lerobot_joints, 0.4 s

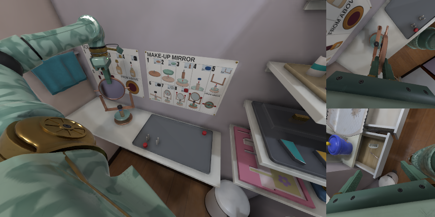R joints 109 22 -147 134 103 -88 86, 261 -271 954, -4 -54 -84, -75 57 -33, 110. L joints 43 105 -30 92 145 -124 0, 303 601 1202, 0 -1 -100, -60 -80 1, 12. Torso joints 411. Base. Head 42 41. Camera 105 57 1456, 56 51 -65, 67 -74 0
{"right_j1.pos": 108.8, "right_j2.pos": 21.5, "right_j3.pos": -146.6, "right_j4.pos": 134.0, "right_j5.pos": 103.3, "right_j6.pos": -88.2, "right_j7.pos": 86.4, "right_grip.pos": 100, "left_j1.pos": 42.7, "left_j2.pos": 104.7, "left_j3.pos": -29.8, "left_j4.pos": 91.8, "left_j5.pos": 145.4, "left_j6.pos": -123.6, "left_j7.pos": 0.5, "left_grip.pos": 11, "t1.pos": 410.6, "forward.pos": 0.0, "left.pos": 0.0, "turn_left.pos": 0.0, "pan.pos": 42.0, "tilt.pos": 40.8}

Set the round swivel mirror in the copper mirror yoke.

{"right_j1.pos": 108.8, "right_j2.pos": 21.6, "right_j3.pos": -146.7, "right_j4.pos": 134.0, "right_j5.pos": 103.2, "right_j6.pos": -88.2, "right_j7.pos": 86.4, "right_grip.pos": 100, "left_j1.pos": 39.2, "left_j2.pos": 97.3, "left_j3.pos": -25.1, "left_j4.pos": 83.2, "left_j5.pos": 139.2, "left_j6.pos": -126.0, "left_j7.pos": -2.4, "left_grip.pos": 6, "t1.pos": 410.5, "forward.pos": 0.0, "left.pos": 0.0, "turn_left.pos": 0.0, "pan.pos": 41.9, "tilt.pos": 40.7}
